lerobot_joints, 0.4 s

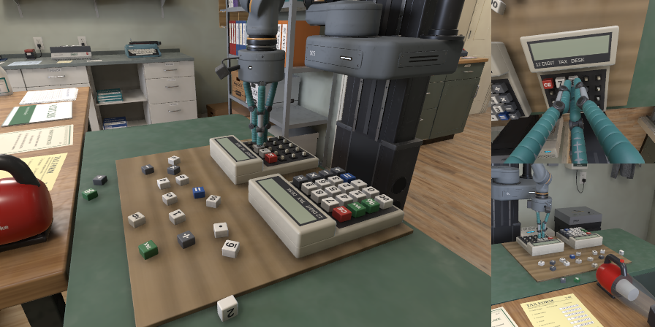R joints 98 -133 50 99 -9 35 169, 358 72 75, 0 0 -100, 60 -80 0, 8. Torso joints 879. Camera 663 676 328, -37 -83 -43, -91 41 0
{"j1.pos": 98.3, "j2.pos": -133.5, "j3.pos": 50.1, "j4.pos": 99.4, "j5.pos": -8.8, "j6.pos": 35.1, "j7.pos": 169.3, "grip.pos": 6, "t1.pos": 878.7}

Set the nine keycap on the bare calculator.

{"j1.pos": 80.0, "j2.pos": -118.2, "j3.pos": 44.2, "j4.pos": 100.4, "j5.pos": -10.0, "j6.pos": 40.7, "j7.pos": 135.5, "grip.pos": 29, "t1.pos": 879.4}
